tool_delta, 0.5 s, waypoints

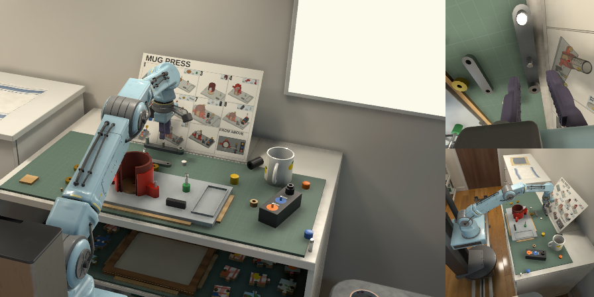R -147 831 1675, 0 100 -1, 31 1 95, 32. Base. Camera 1762, 2 46 89, 100 -5 0

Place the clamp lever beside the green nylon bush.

R499503549499499501500 B500500500
